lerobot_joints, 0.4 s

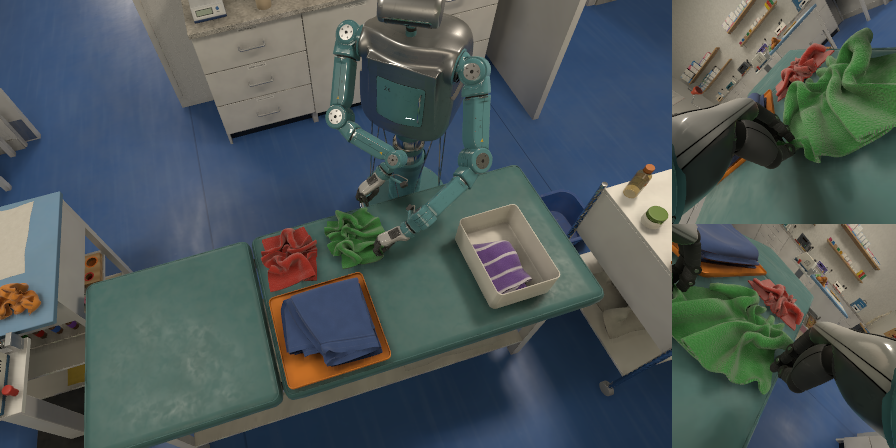R joints 55 -7 -86 74 8 -108 116, 461 24 773, 9 -7 -99, 76 -64 12, 0, tips 14 51 117, 24 48 125, 4 51 124. L joints 43 25 -42 62 70 -35 -39, 611 167 737, 18 -16 -97, -73 64 -24, 1, tips 16 -42 122, 23 -59 125, 5 -58 124. Torso joints 292. Base. Camera 1388 526 2253, -44 -32 -84, -49 87 -7
{"right_j1.pos": 55.4, "right_j2.pos": -6.6, "right_j3.pos": -86.3, "right_j4.pos": 74.3, "right_j5.pos": 8.3, "right_j6.pos": -107.8, "right_j7.pos": 115.6, "right_grip.pos": 0, "right_thumb_x.pos": 14.1, "right_thumb_y.pos": 50.8, "right_thumb_z.pos": 116.6, "right_index_x.pos": 23.8, "right_index_y.pos": 47.9, "right_index_z.pos": 125.0, "right_middle_x.pos": 3.6, "right_middle_y.pos": 50.8, "right_middle_z.pos": 123.6, "left_j1.pos": 43.1, "left_j2.pos": 24.9, "left_j3.pos": -42.0, "left_j4.pos": 61.8, "left_j5.pos": 70.0, "left_j6.pos": -34.7, "left_j7.pos": -38.7, "left_grip.pos": 1, "left_thumb_x.pos": 16.0, "left_thumb_y.pos": -42.4, "left_thumb_z.pos": 121.9, "left_index_x.pos": 22.8, "left_index_y.pos": -59.1, "left_index_z.pos": 125.4, "left_middle_x.pos": 4.7, "left_middle_y.pos": -58.0, "left_middle_z.pos": 124.0, "t1.pos": 291.7, "forward.pos": 0.0, "left.pos": 0.0, "turn_left.pos": 0.0}

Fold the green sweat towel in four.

{"right_j1.pos": 55.4, "right_j2.pos": -6.6, "right_j3.pos": -86.3, "right_j4.pos": 74.2, "right_j5.pos": 8.2, "right_j6.pos": -107.7, "right_j7.pos": 115.6, "right_grip.pos": 34, "right_thumb_x.pos": 8.2, "right_thumb_y.pos": 15.3, "right_thumb_z.pos": 121.9, "right_index_x.pos": 27.6, "right_index_y.pos": 85.0, "right_index_z.pos": 128.3, "right_middle_x.pos": 2.2, "right_middle_y.pos": 76.4, "right_middle_z.pos": 129.0, "left_j1.pos": 43.1, "left_j2.pos": 24.9, "left_j3.pos": -42.0, "left_j4.pos": 61.8, "left_j5.pos": 70.0, "left_j6.pos": -34.7, "left_j7.pos": -38.7, "left_grip.pos": 0, "left_thumb_x.pos": 19.1, "left_thumb_y.pos": -66.2, "left_thumb_z.pos": 109.8, "left_index_x.pos": 20.1, "left_index_y.pos": -38.9, "left_index_z.pos": 116.7, "left_middle_x.pos": 4.9, "left_middle_y.pos": -49.9, "left_middle_z.pos": 120.2, "t1.pos": 291.7, "forward.pos": 0.0, "left.pos": 0.0, "turn_left.pos": 0.0}
